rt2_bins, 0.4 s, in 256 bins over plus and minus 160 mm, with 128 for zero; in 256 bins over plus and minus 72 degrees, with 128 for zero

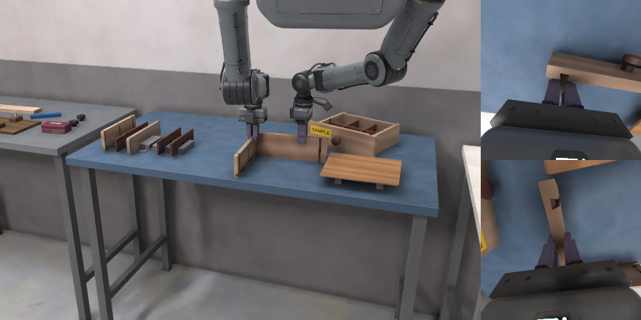R 450 68 77, 1 0 -100, -99 14 -1, 18. L 446 246 66, 1 0 -100, -13 -99 0, 11. Base. Camera -1215 -5 654, 91 16 -37, 17 -98 -1

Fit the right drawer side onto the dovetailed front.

0 128 128 128 128 128 129 163 128 128 128 128 128 128 165 128 128 128
